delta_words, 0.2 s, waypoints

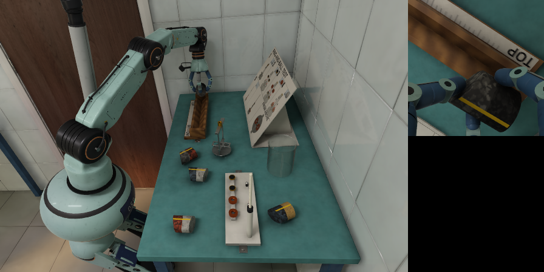R -73 615 1174, -2 97 -25, 5 25 97, 42, tips 0 -21 144, 30 15 146, -29 13 146. Base. Camera 1545, -6 61 79, 100 9 0

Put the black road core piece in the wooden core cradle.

R left 5 down 2 away 9 cw 1 close 15t500507497i474493490m526494490 B500500500
